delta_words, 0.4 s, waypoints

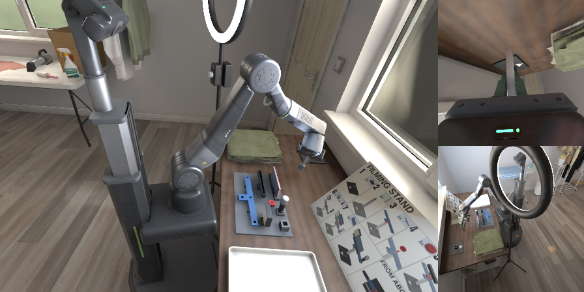R 482 618 809, 38 70 60, -84 0 54, 15. Base. Camera 743, 4 59 81, 100 -6 0

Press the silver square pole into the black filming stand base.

R right 61 down 2 away 146 ccw 25 close 15 B500500500
